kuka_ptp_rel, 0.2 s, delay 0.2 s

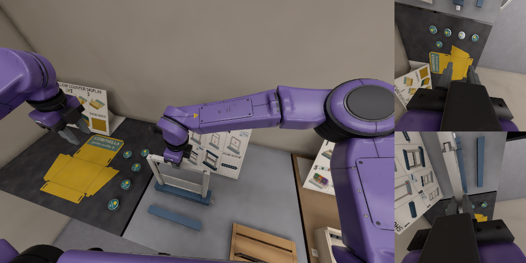R joints 119 5 71 100 94 78 -14, 385 91 300, 2 8 -100, -98 21 0, 15. L joints 135 83 70 116 -22 -144 -13, 401 392 417, 2 8 -100, -98 22 0, 36. Torso joints 835. Base. Camera 128 5 769, 66 4 -75, 6 -100 0

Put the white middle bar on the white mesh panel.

R: PTP_REL {A1 -2.58, A2 -0.91, A3 -1.99, A4 0.18, A5 -1.96, A6 -2.96, A7 2.25}
R: GRIP(0.1)
